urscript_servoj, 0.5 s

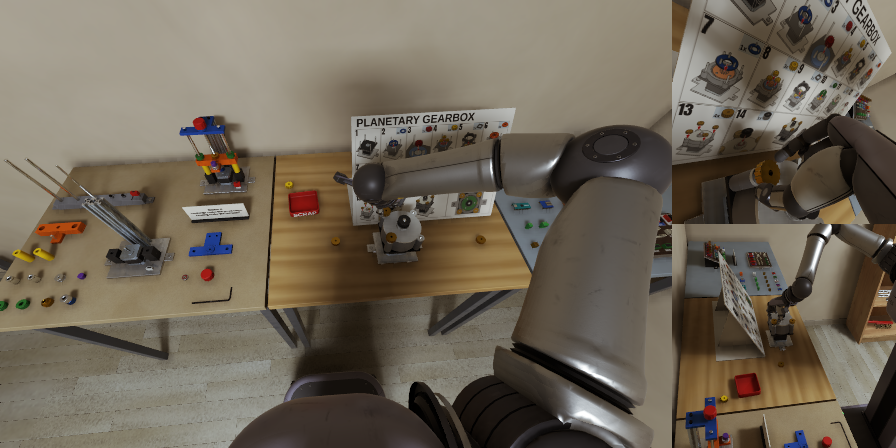R joints 116 34 45 108 68 75 -52, 512 -159 136, 0 0 -100, 63 -77 0, 17, tips 12 19 104, 13 59 106, 5 38 53, -9 36 46. Torso joints 808. Base. Camera 121 -6 669, 55 -4 -83, -7 -100 0
servoj([2.0168, 0.5867, 0.7913, 1.8893, 1.1949, 1.3165, -0.9106])
rq_move(203)
set_thumb([0.012, 0.019, 0.104])
set_index([0.013, 0.059, 0.106])
set_middle([0.005, 0.038, 0.053])
set_ring([-0.009, 0.036, 0.046])
set_torso([0.808])
set_base([0.000, 0.000, 0.0000])

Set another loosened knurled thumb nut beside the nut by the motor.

servoj([1.8166, 0.3584, 0.9299, 1.2960, 1.8083, 1.7501, -0.2502])
rq_move(197)
set_thumb([0.013, 0.018, 0.104])
set_index([0.013, 0.061, 0.106])
set_middle([0.005, 0.037, 0.059])
set_ring([-0.008, 0.034, 0.054])
set_base([0.000, 0.000, 0.0001])
